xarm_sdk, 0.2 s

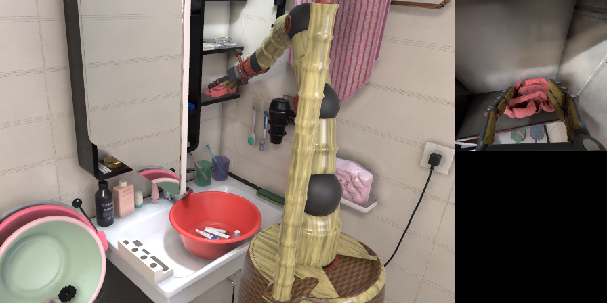R 763 -359 534, 84 -11 -52, -13 -99 0, 80. Camera -426 836 971, 63 -67 -40, -71 -70 6
arm.set_servo_cartesian([762.7, -359.2, 533.9, -179.7, -58.4, -8.0])
arm.set_gripper_position(517)

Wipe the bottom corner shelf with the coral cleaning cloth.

arm.set_servo_cartesian([762.4, -358.9, 533.9, -179.7, -58.7, -8.0])
arm.set_gripper_position(474)
